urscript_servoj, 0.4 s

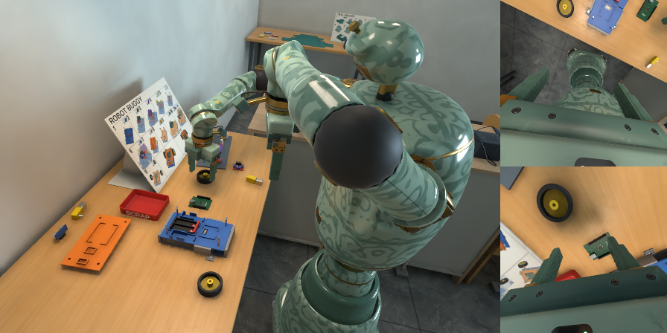R joints 97 34 -101 91 -120 93 -30, 529 -171 90, 1 0 -100, -86 51 -1, 77. L joints 142 33 -98 121 161 -104 117, 333 102 350, 0 0 -100, 0 -100 0, 110. Torso joints 296. Base. Camera 413 679 728, -4 -82 -57, -100 -1 9
servoj([1.6895, 0.5956, -1.7576, 1.5882, -2.0965, 1.6181, -0.5226]) # right
rq_move(77) # right
servoj([2.4743, 0.5771, -1.7099, 2.1195, 2.8160, -1.8113, 2.0408]) # left
rq_move(0) # left
set_torso([0.296])
set_base([0.000, 0.000, 0.0000])

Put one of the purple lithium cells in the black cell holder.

servoj([1.6466, 0.8897, -1.7766, 1.6457, -2.1063, 1.5502, -0.5322]) # right
servoj([2.4755, 0.5757, -1.7102, 2.1188, 2.8168, -1.8123, 2.0416]) # left
set_base([0.000, 0.000, -0.0001])
